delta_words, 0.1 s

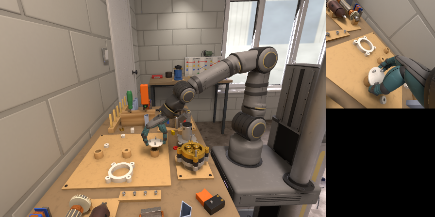R -38 320 538, 0 100 0, -100 0 2, 50, tips 13 9 105, 20 71 106, 5 71 105. Base. Camera 383, -1 33 94, 100 3 0

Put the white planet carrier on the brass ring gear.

R right 30 up 26 near 16 ccw 12 close 15t501513499i499494500m500492499 B500500500
